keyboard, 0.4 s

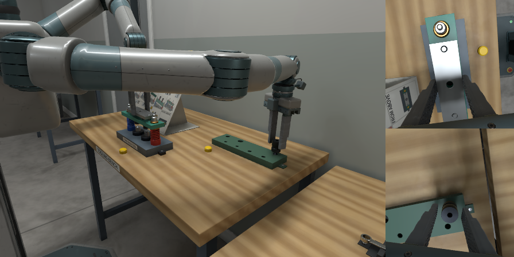R 294 330 792, 0 100 0, 33 0 -94, 48. L -212 257 957, 0 100 1, -78 0 -63, 50. Base. Camera 399, 0 33 94, 100 0 0

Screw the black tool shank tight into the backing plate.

R> w1 x40 L> x10
